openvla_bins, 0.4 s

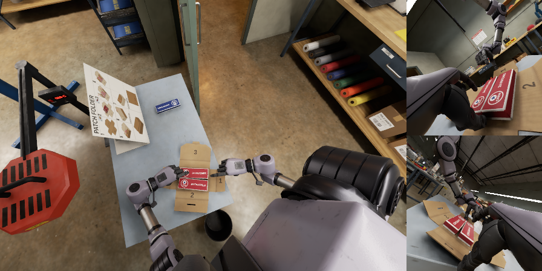R 86 192 763, -58 34 74, -81 -15 -57, 61, tips 15 -6 125, 25 98 126, 5 43 74, -11 40 66, -27 37 59. L -111 203 781, 51 2 86, -70 58 40, 36, tips 15 -12 124, 24 -82 126, 5 -44 75, -11 -40 66, -27 -37 59. Base. Camera 839, 0 -36 -93

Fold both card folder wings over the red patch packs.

108 125 125 128 128 128 161 128 128 128 128 128 128 128 128 128 128 128 128 128 128 128 128 129 129 128 128 128 98 128 130 128 128 128 128 128 128 128 128 128 128 128 128 128 128 128 128
